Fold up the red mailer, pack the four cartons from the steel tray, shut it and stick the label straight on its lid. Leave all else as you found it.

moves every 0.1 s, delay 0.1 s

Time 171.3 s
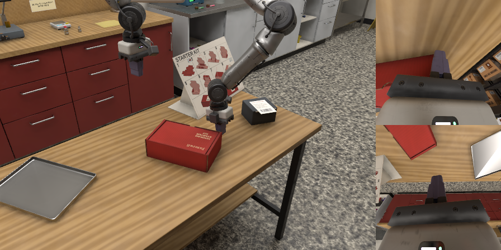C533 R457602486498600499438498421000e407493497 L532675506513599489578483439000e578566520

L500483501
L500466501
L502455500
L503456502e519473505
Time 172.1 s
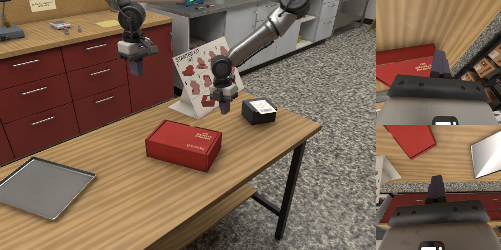C533 R457602486499600499438498421000e407493497 L536651511515598491579483441000e589553525

L528480528507487493500
L530482531510485491505
L532483534513481488500
L534484536515477486500
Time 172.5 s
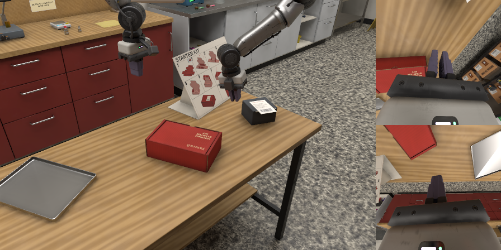C533 R457602486499600499438498421000e407493497 L548643523526597506587480454008e597546533

L535485539517472483500e509491513
L536486541519468481504e508492512
L536487542522464479500e505495509
L536487544525461477500
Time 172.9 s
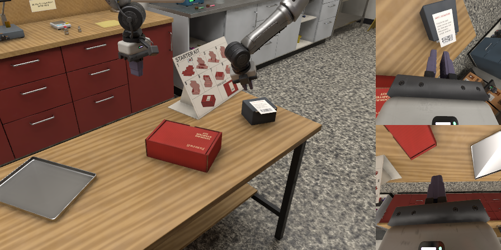C533 R457602486498600499438498421000e407493497 L563637539538583541593465485012e601543539

L535486543527458475500e506503516
L533486543528456474504
L532487542528455474500
L531488540527456474500
